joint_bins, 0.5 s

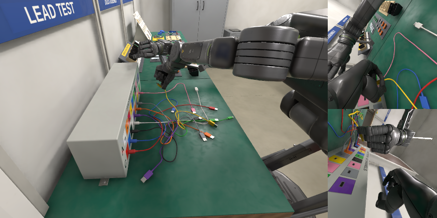R joints 54 38 -23 67 134 -57 -151, 680 -245 199, 91 42 -6, -38 87 32, 10, tips 17 29 107, 18 65 108, 6 44 74, -10 41 66, -22 39 59. L joints 103 -2 -107 71 84 -35 -10, 561 -180 73, 40 4 -91, -10 99 0, 0, tips 17 -41 108, 19 -52 108, 7 -45 63, -10 -43 56, -22 -42 51. Torso joints 222. Base. Camera 569 512 431, -2 -83 -56, -100 4 -2

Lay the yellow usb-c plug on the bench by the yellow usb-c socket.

128 128 128 129 128 128 128 27 128 128 128 128 128 128 128 128 128 128 128 128 128 128 128 106 127 149 105 136 122 75 0 127 129 130 127 127 130 128 128 128 128 128 128 128 128 128 128 128 128 128
